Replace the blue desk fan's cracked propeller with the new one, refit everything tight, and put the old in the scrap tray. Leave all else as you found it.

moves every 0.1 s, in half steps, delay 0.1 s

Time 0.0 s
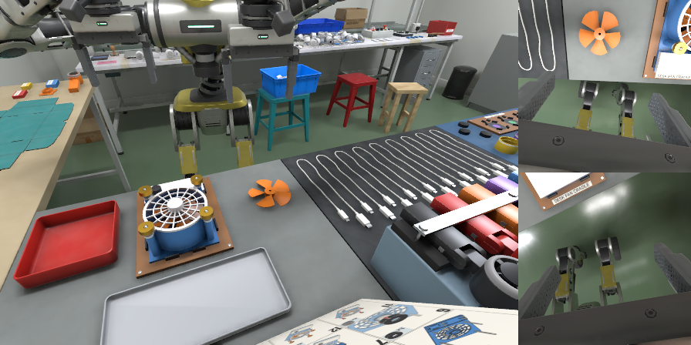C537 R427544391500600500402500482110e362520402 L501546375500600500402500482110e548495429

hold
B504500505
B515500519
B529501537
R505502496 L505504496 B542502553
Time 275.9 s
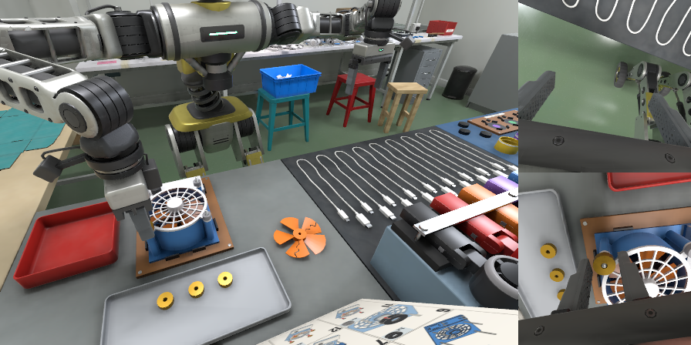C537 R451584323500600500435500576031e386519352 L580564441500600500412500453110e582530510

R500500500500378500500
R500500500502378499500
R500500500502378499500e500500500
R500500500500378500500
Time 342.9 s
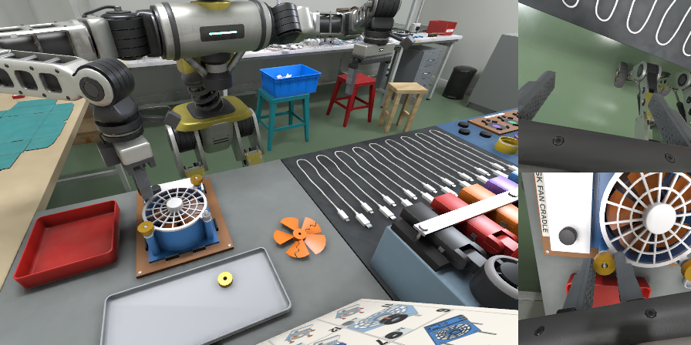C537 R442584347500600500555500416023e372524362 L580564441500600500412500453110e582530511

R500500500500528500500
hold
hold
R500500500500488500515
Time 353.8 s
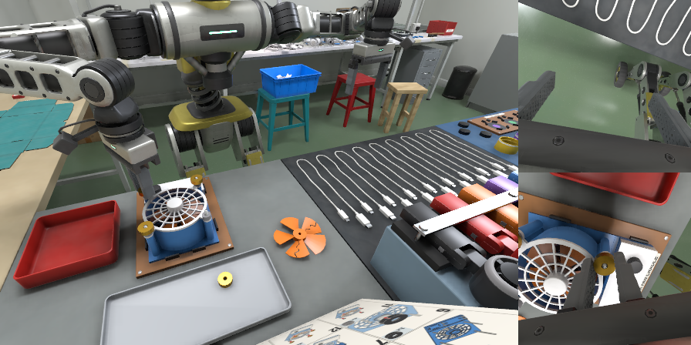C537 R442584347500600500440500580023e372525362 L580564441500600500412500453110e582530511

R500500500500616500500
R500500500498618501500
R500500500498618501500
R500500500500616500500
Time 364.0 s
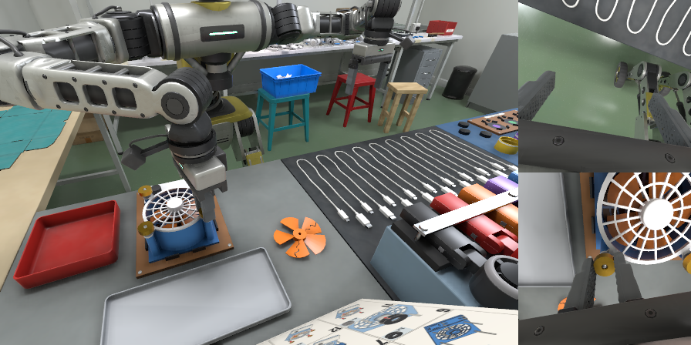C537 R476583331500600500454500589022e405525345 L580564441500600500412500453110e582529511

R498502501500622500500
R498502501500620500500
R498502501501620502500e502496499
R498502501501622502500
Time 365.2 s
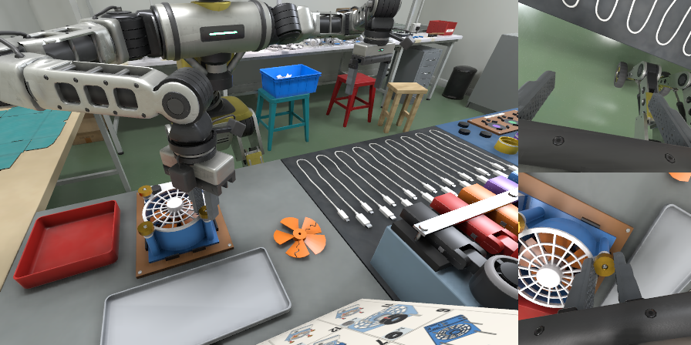C537 R476584332501600500580499440022e405525345 L580564441500600500412500453110e582530511

R498502501501572502500
R498502501501528502500
hold
hold
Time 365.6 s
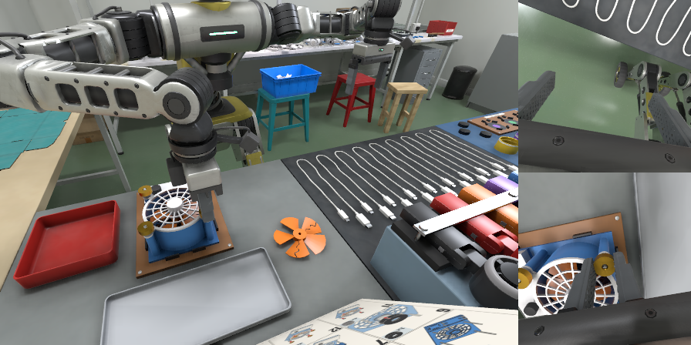C537 R476584332500600499537499407022e405526345 L580564441500600500412500453110e582529511

R498500501501486502515
R497498499501468502509
R499498498500432500500
R500498500500400500500
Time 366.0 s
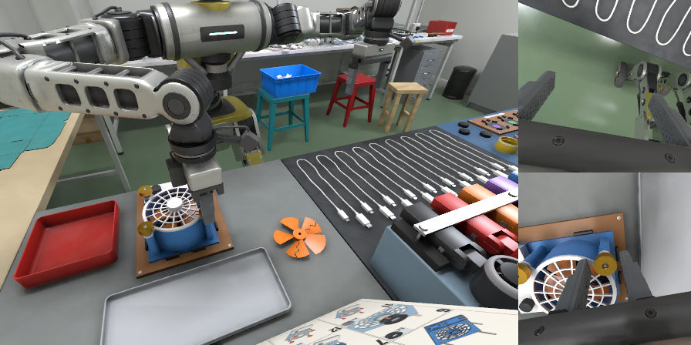C537 R475583332500600500552500415031e405526346 L580564441500600500412500453110e582530511

R500500500500382500500e502494499
R500500500502378499500
R500498500502378499500
R500500500500380500500
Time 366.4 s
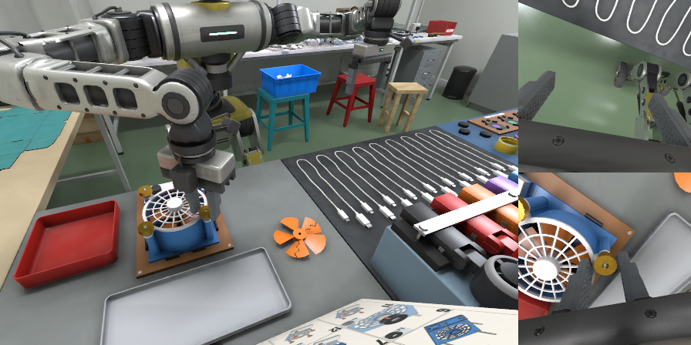C537 R476583332500600500599500483031e405525345 L580564441500600500412500453110e582530511

R500500500500380500500
R500500500500378500500
R500500500500378500500e502494499
R500500500500378500500
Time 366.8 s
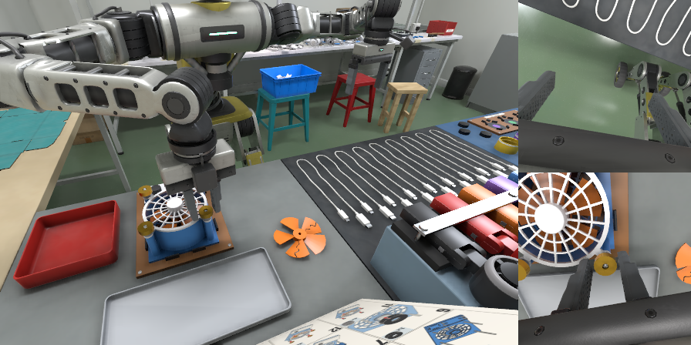C537 R476583332500600500582500558031e405526345 L580564441500600500412500453110e582530511

R502500499502378499500
R500500500502378499500
R500500500500378500500
R500500500500378500500
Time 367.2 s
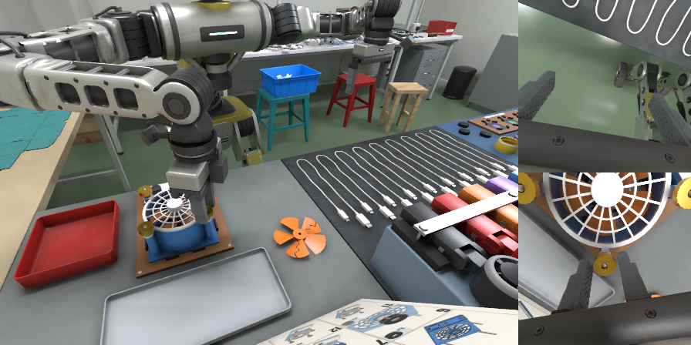C537 R476583332500600500495500600031e405525345 L580564441500600500412500453110e582530511

R500500500502378499500e502496499
R500500500502380499500
R500500500500380500500
R500500500500378500500
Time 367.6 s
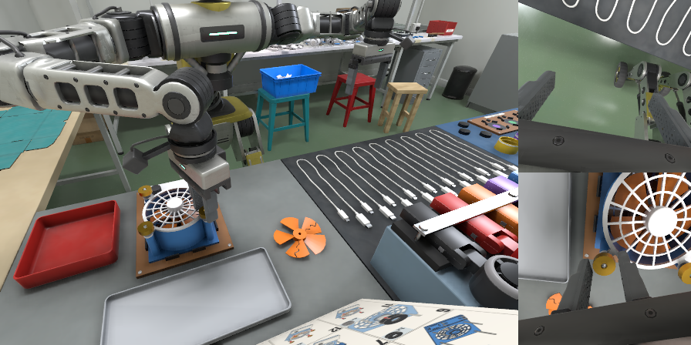C537 R476583332500600500426500567031e405525345 L580564441500600500412500453110e582530511

R500500500502378499500
R500500500502378499500e499492498
R500500500500378500500
R500500500500378500500
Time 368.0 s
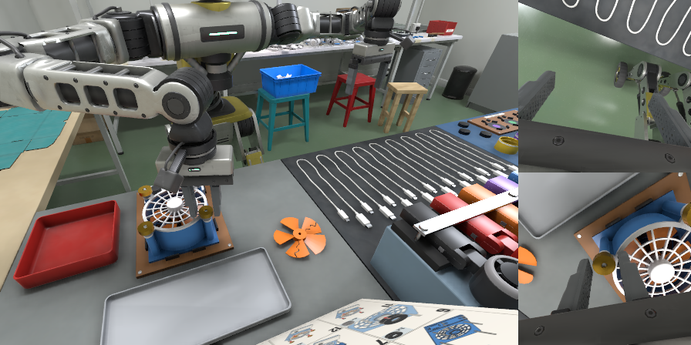C537 R476583332500600500404500473031e405524345 L580564441500600500412500453110e582530511

R500500500502378499500
R500500500502388499500
R500500500500430500500
R500500500498472501500
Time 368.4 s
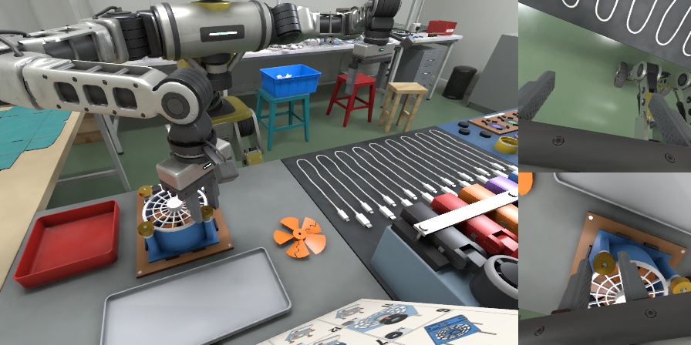C537 R476583332500600500449500414031e405525345 L580564441500600500412500453110e582530511

hold
R500500500500500500500
R500500500500504500469
R500500500500512500500
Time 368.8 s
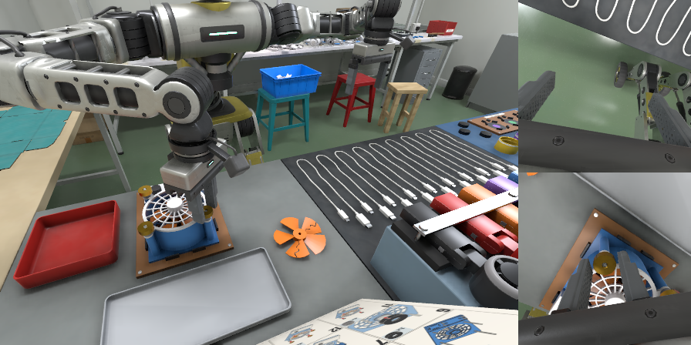C537 R476583332500600500460500408031e405525345 L580564441500600500412500453110e582530511

R500500500500528500500
R500500500500566500500
R500500500500602500500
R500500500500618500500e502496499
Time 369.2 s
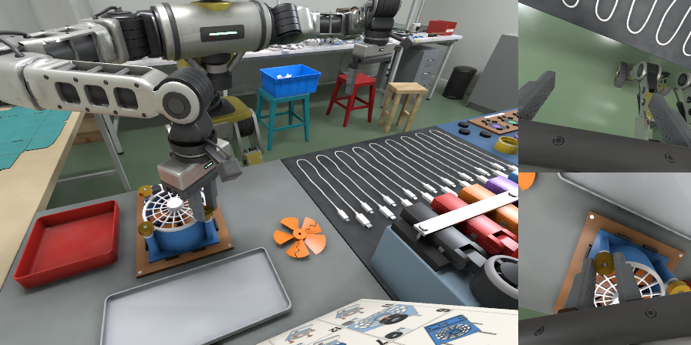C537 R476583332500600500439500421022e405525345 L580564441500600500412500453110e582530511

R500500500500622500500
R499500498498622501500
R499500498498622501500
R499500498498622501500
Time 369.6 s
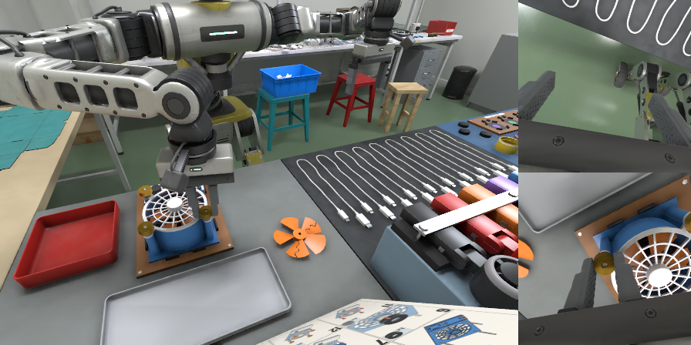C537 R476583332500600500400500497022e405525345 L580564441500600500412500453110e582529511

R497500499498622501500e502496499
R497500499498622501500
R497500499500622500500
R497500499501622502500
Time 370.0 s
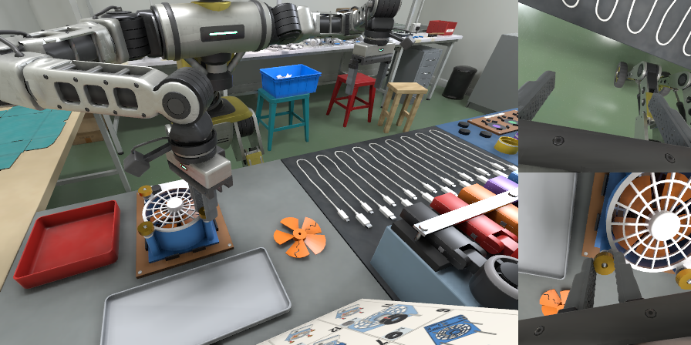C537 R476583332500600500435500576022e405525345 L580564441500600500412500453110e582530511

R498500501499622503500
R498500501499622503500e502496499
R498500501500620500500
R498500501500620500500
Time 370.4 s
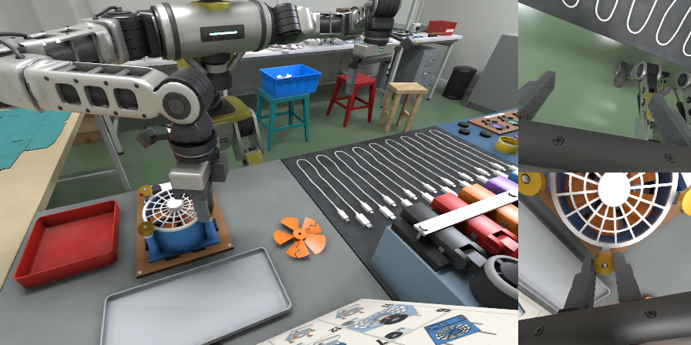C537 R476583331500600500520500598022e405525345 L580564441500600500412500453110e582530511

R498500501501622502500
R498500501501622502500
R498500501499622503500e502496499
R498500501499622503500
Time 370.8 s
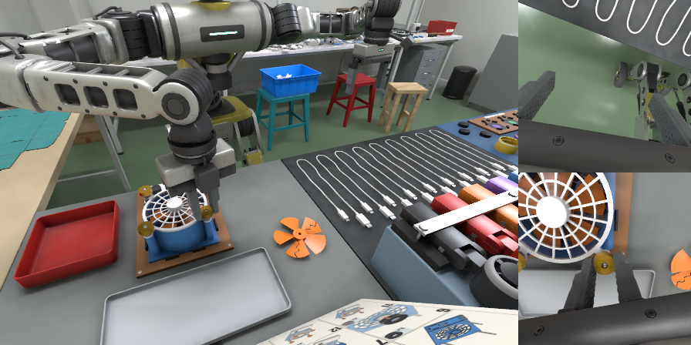C537 R476583331501600500589500546022e405526345 L580564441500600500412500453110e582530511

R498500501501622502500
R498500501501622502500
R498500501501622502500
R498500501501622502500e502496499
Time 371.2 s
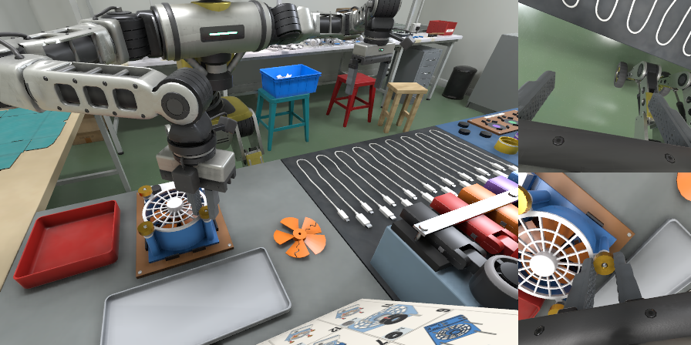C537 R476584331501600500591499460022e405526346 L580564441500600500412500453110e582530511

R498500501501612502500
R498500501501572502500
hold
hold
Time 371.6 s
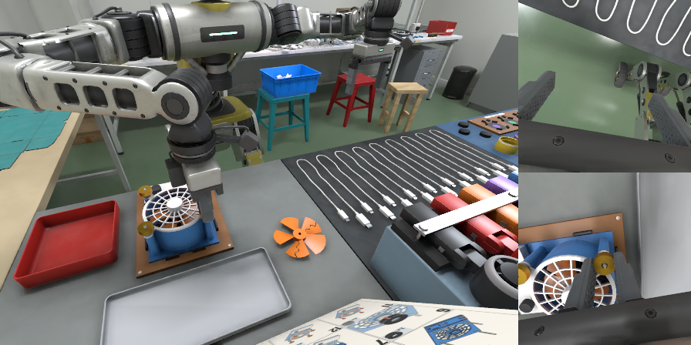C537 R476584331501600500540500408022e405525346 L580564441500600500412500453110e582530511

R500500500501500502500
hold
R500500500500498500514
R500500500500488500509
R500500500500472500500
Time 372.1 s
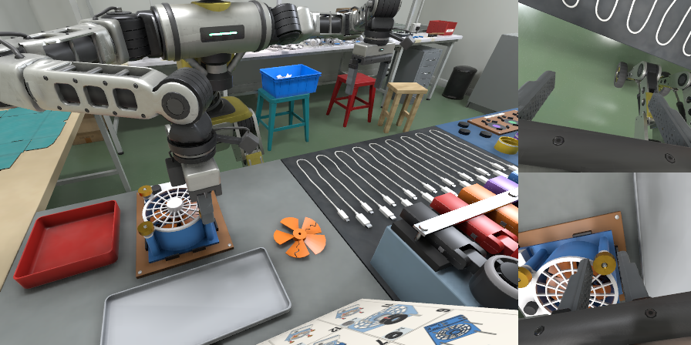C537 R476584331500600500539499408036e405525346 L580564441500600500412500453110e582530511

R501500502501434502500
R501500502500398500500
R500500500502382499500
R499500498502380499500e502494499
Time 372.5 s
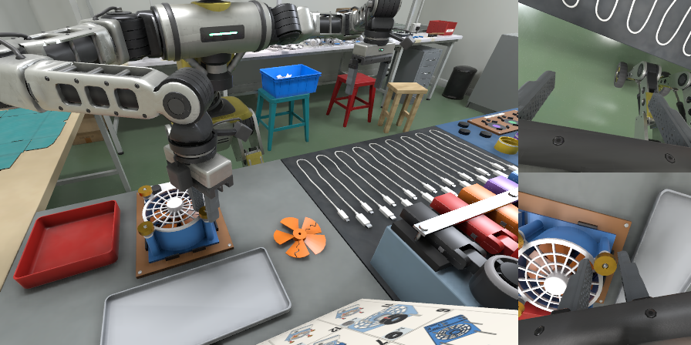C537 R476584332500600500582500442031e405526345 L580564441500600500412500453110e582530511

R500500500500378500500
R500500500500378500500
R500500500500378500500
R500500500500378500500
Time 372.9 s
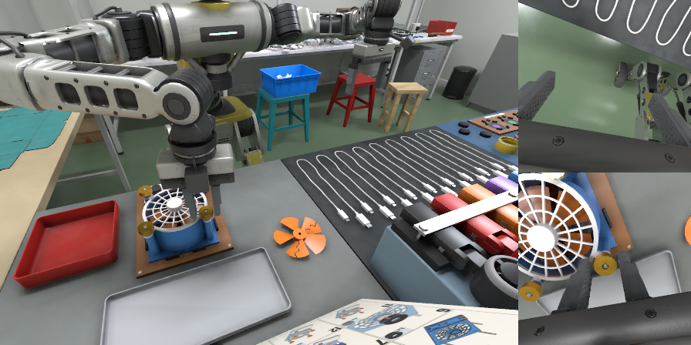C537 R476584332500600500596500528031e405525345 L580564441500600500412500453110e582530511

R500500500500378500500
R500500500502380499500
R500500500502380499500e497492499
R500500500502378499500
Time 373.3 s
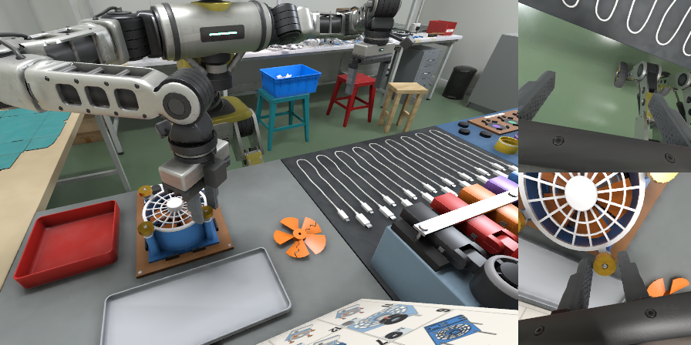C537 R476584332500600500539500592031e405526345 L580564441500600500412500453110e582530511

R500498500500378500500
R500500500500378500500
R500500500502378499500
R500500500502378499500
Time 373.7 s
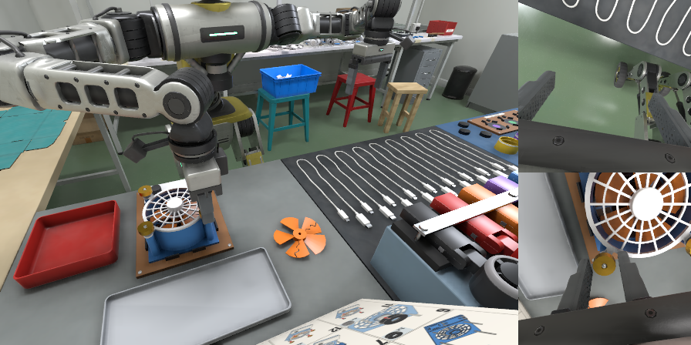C537 R476584332500600500452500588031e405525345 L580564441500600500412500453110e582530511

R500500500500380500500
R500500500500380500500e502494499
R500500500502378499500
R500500500502378499500
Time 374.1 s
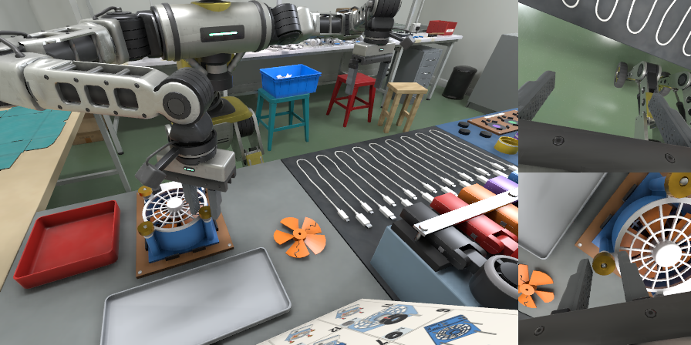C537 R476583332500600500402500518031e405525345 L580564441500600500412500453110e582530511

R500502500500378500500
R500500500500378500500
R500500500500378500500
R500500500500386500500e499492498
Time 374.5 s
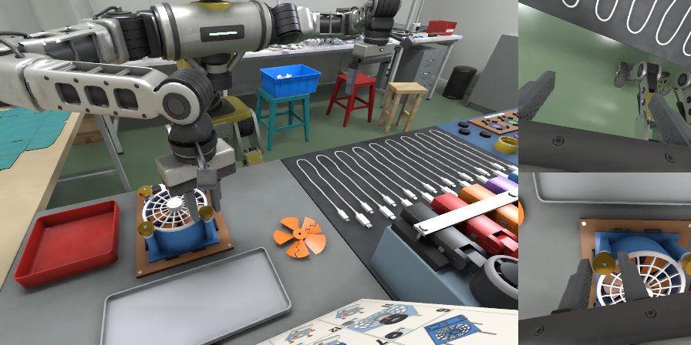C537 R476584332500600500425500434031e405525345 L580564441500600500412500453110e582530511

R500500500500428500500
R500498500500474500500
R500500500
hold
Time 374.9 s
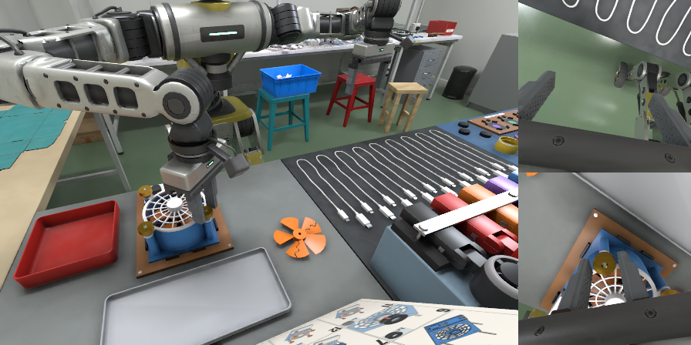C537 R476583332500600500460500408031e405524345 L580564441500600500412500453110e582530511

R500500500500502500469
R500500500500512500500
R500500500500528500500
R500500500500566500500
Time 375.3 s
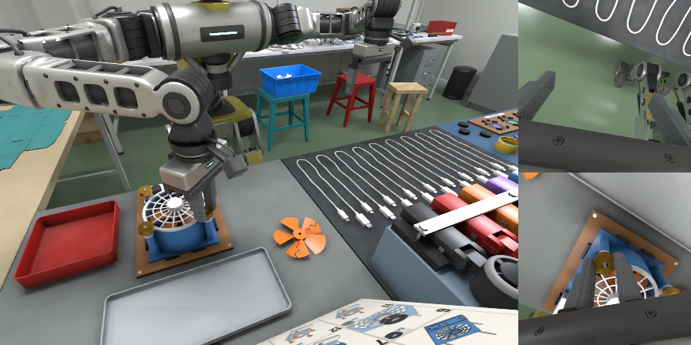C537 R476583332500600500454500411022e405524345 L580564441500600500412500453110e582530511

R500500500500602500500
R500500500500618500500
R500500500500620500500
R499500498500622500500
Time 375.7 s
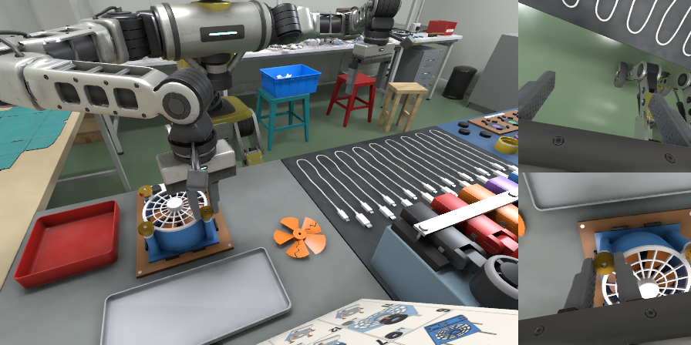C537 R476584332500600500407500464022e405525345 L580564441500600500412500453110e582530511

R499500498498622501500e502496499
R499500498498622501500
R497500499498622501500
R497500499500622500500
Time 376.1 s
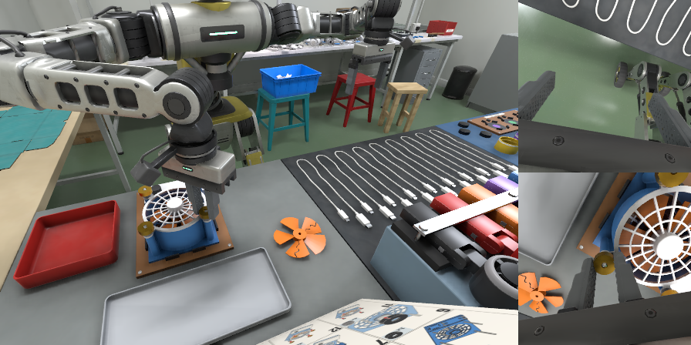C537 R476584332500600500414500551022e405525345 L580564441500600500412500453110e582530511

R497500499500622500500
R497500499499622503500e502496499
R498500501499622503500
R498500501500622500500
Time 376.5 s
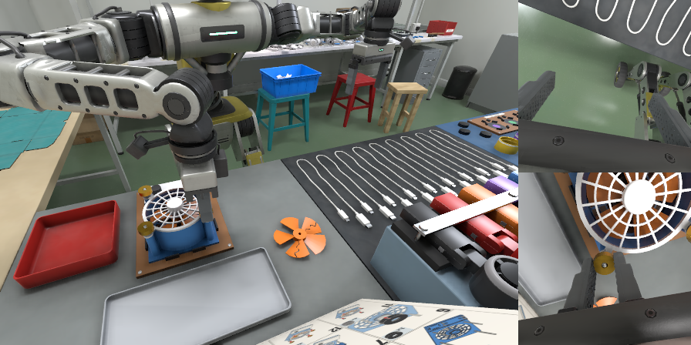C537 R476584331500600500486500599022e405525345 L580564441500600500412500453110e582530511

R498500501500622500500
R498500501499622503500
R498500501501622502500e502496499
R498500501501620502500
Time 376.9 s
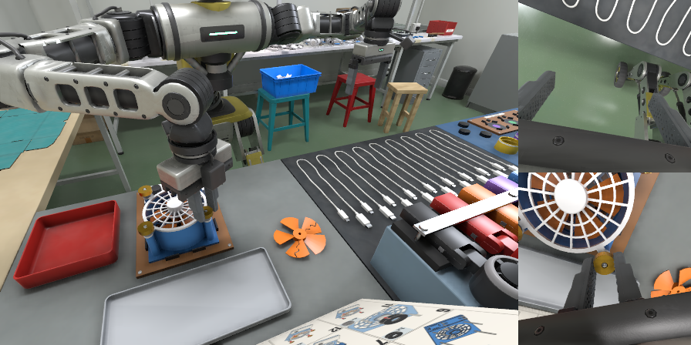C537 R476584331500600500569500573022e405526345 L580564441500600500412500453110e582530511

R498500501499620503500
R498500501499622503500
R498500501501622502500
R498500501500622500500
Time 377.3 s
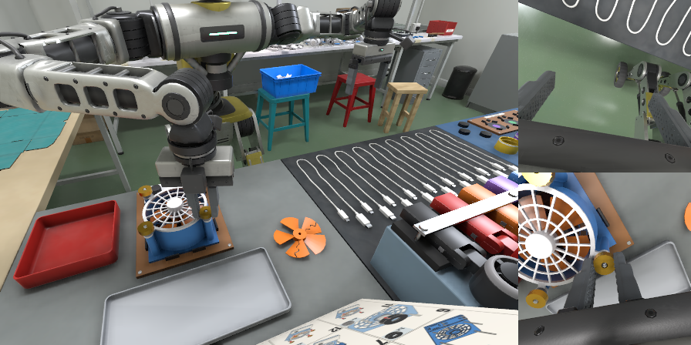C537 R476584331500600500600500492022e405526345 L580564441500600500412500453110e582530511

R499500503501622502500e502494499
R499500503501622502500
R499500503501614502500
R498500501501572502500
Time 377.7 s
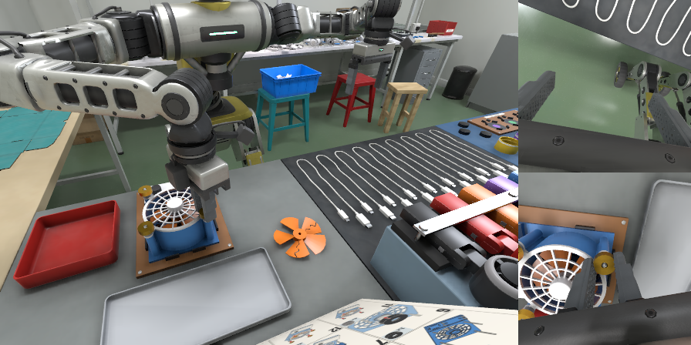C537 R476584331500600500557500418022e405525345 L580564441500600500412500453110e582529511

hold
R500500500501504502500
hold
hold
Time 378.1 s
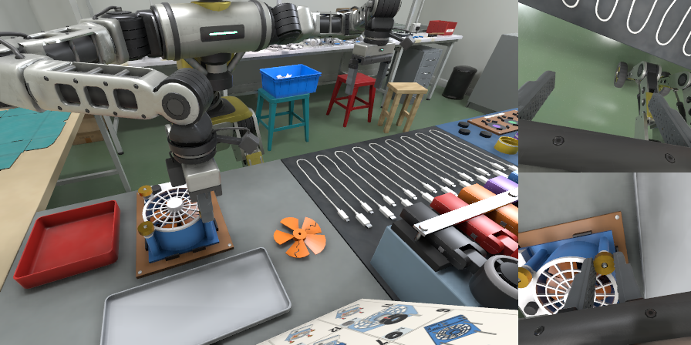C537 R476584331500600500538500407022e405526345 L580564441500600500412500453110e582529511

R500500500500488500514
R500500500500470500509
R500500500500434500500
R500500500500400500500
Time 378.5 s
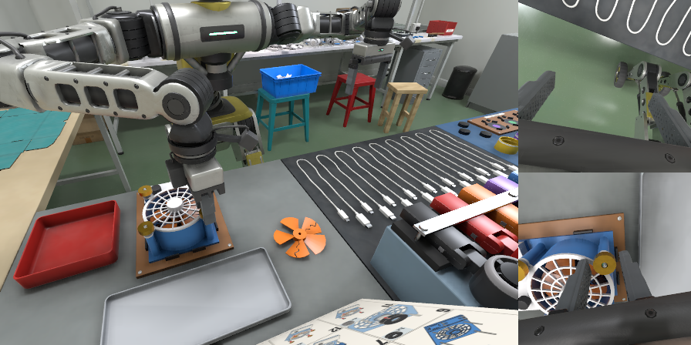C537 R476584331500600500552500415031e405526345 L580564441500600500412500453110e582530511

R500500500500382500500
R500500500502378499500
R500500500502378499500e502494499
R500500500500380500500
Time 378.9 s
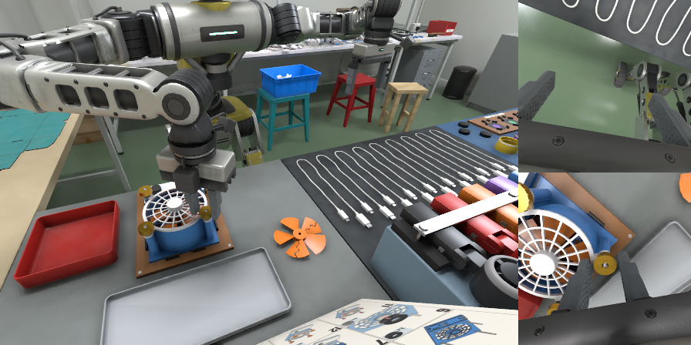C537 R476584332500600500599500483031e405526345 L580564441500600500412500453110e582530511

R500500500500378500500
R500500500500378500500
R500500500500378500500
R500500500500378500500
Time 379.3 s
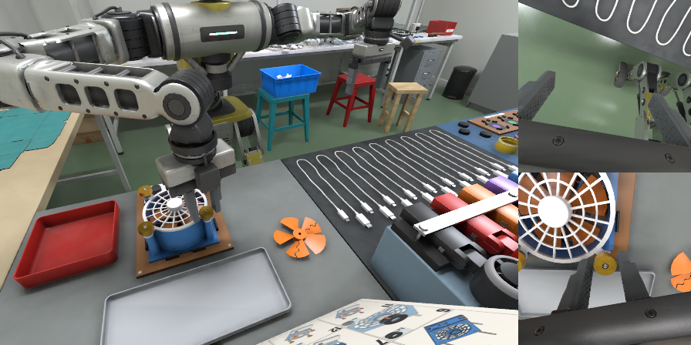C537 R476584332500600500567501575031e405526345 L580564441500600500412500453110e582530511

R500500500502378499500e497492499
R500500500502380499500
R500500500500380500500
R500500500500378500500
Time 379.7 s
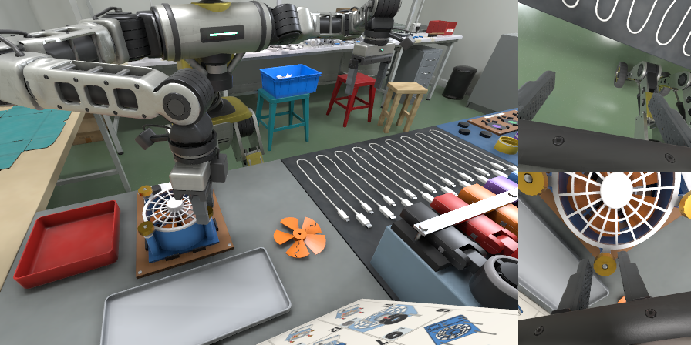C537 R476584331500600500495500600031e405525345 L580564441500600500412500453110e582530511

R500500500502378499500
R500500500502378499500
R500500500500378500500
R500500500500378500500e502494499
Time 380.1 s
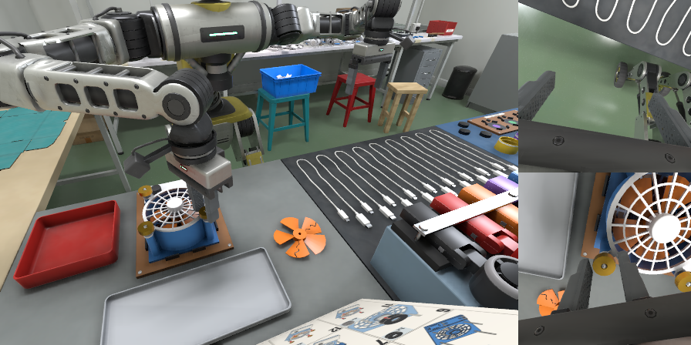C537 R476584332500600500419500558031e405525345 L580564441500600500412500453110e582530511

R500500500500380500500
R500500500502380499500
R500500500502378499500
R500500500500378500500
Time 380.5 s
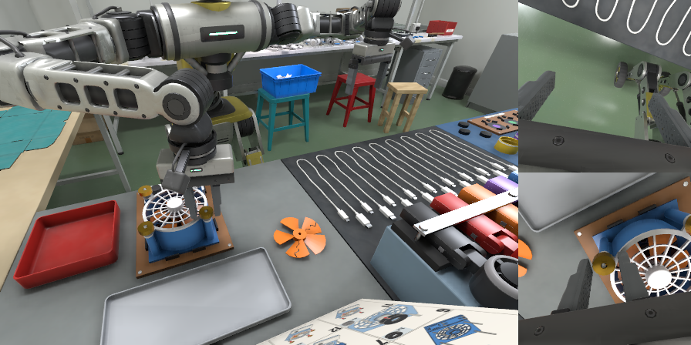C537 R476584332500600500404500473031e405525345 L580564441500600500412500453110e582530511

R500500500500378500500
R500500500500386500500
R500500500500428500500e502494499
R500500500500474500500
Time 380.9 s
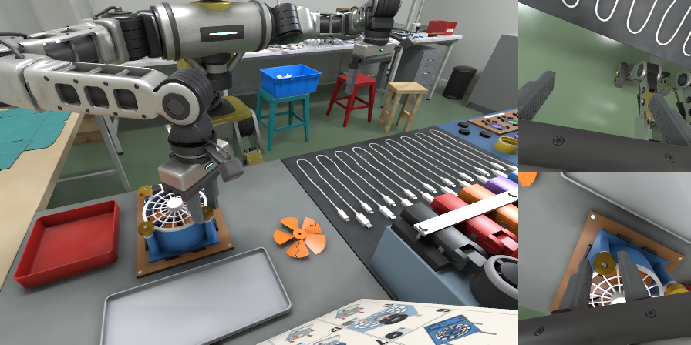C537 R476584332500600500455500411031e405525345 L580564441500600500412500453110e582530511

R500500500500496500500
hold
R500500500500502500469
R500500500500512500500
R500500500500530500500
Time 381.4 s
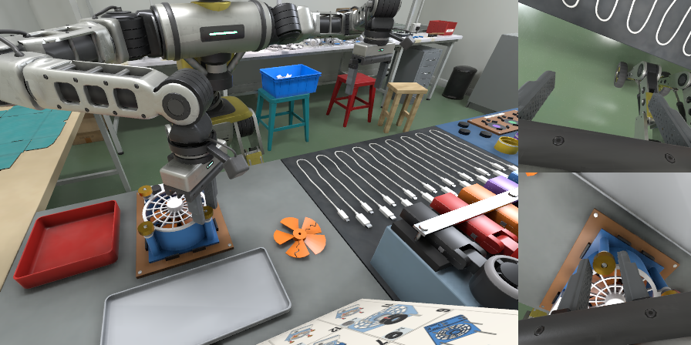C537 R476584332500600500459500409026e405525345 L580564441500600500412500453110e582530511

R500500500500566500500
R500500500500600500500
R500500500500618500500
R499500498500622500500
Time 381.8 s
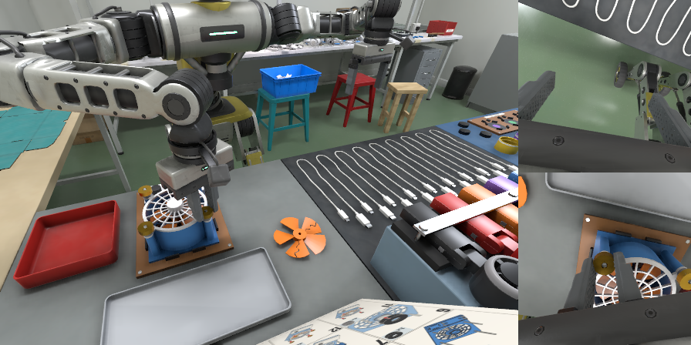C537 R476584332500600500424500436022e405525345 L580564441500600500412500453110e582530511

R499500498498622501500e502496499
R499500498498622501500
R499500498500622500500
R497500499501622502500
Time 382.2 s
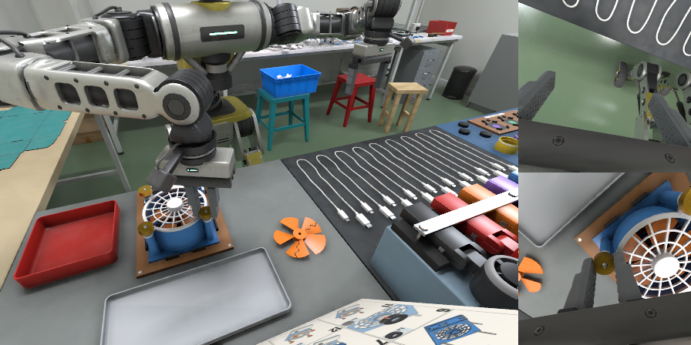C537 R476584332500600500402500519022e405525345 L580564441500600500412500453110e582530511

R497500499501622502500
R497500499499622503500e502496499
R497500499499622503500
R497500499501622502500
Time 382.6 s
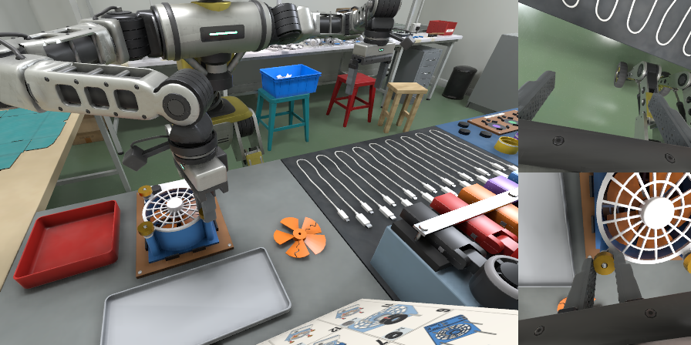C537 R476584332500600500454500589022e405525345 L580564441500600500412500453110e582530511

R497500499500622500500
R496500502501622502500
R496500502501622502500e502494499
R496500502499620503500
